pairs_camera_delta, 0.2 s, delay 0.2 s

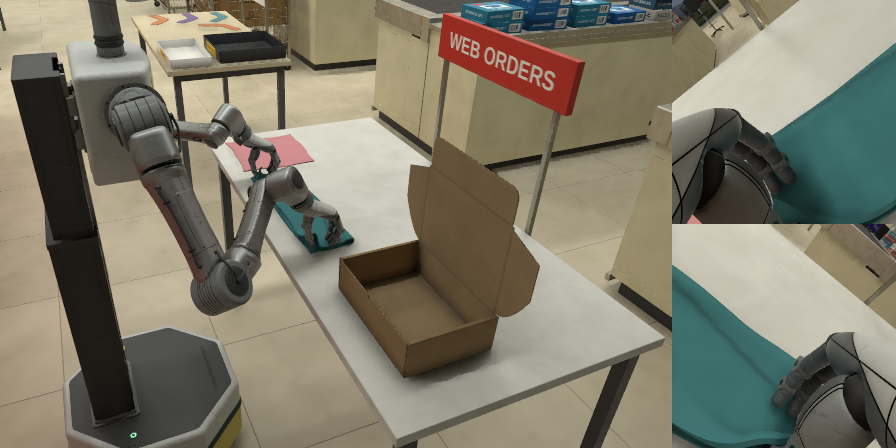R -43 43 1593, -3 85 52, 89 -21 40, 34, tips 14 25 134, 25 76 136, 6 76 135, -11 76 132. L -242 -172 1930, -3 85 52, -90 21 -39, 35, tips 14 -25 134, 25 -76 136, 7 -76 135, -11 -76 132. Base. Camera 1696, 3 -85 -52

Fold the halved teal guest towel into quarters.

R: position x=-14 y=-12 z=-16 grip=-1 thumb thumb_x=+0 thumb_y=+0 thumb_z=+0 index index_x=+0 index_y=+0 index_z=+0 middle middle_x=+0 middle_y=+0 middle_z=+0 ring ring_x=+0 ring_y=+0 ring_z=+0 | L: position x=-14 y=-11 z=-15 grip=-1 thumb thumb_x=+0 thumb_y=+0 thumb_z=+0 index index_x=+0 index_y=+0 index_z=+0 middle middle_x=+0 middle_y=+0 middle_z=+0 ring ring_x=+0 ring_y=+0 ring_z=+0 | base forward=+0 left=+0 turn_left=+0.0
